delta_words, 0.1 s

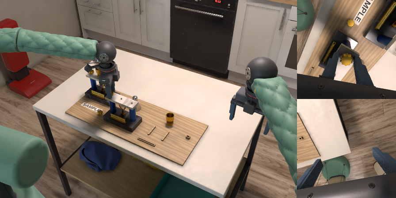R 312 739 743, 0 100 0, 80 0 -60, 110. L -196 860 1078, 0 100 0, 24 0 97, 34. Camera 1013, -2 64 77, 100 3 0

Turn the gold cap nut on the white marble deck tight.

R right 0 tipaway 0 L right 0 tipaway 0 close 18
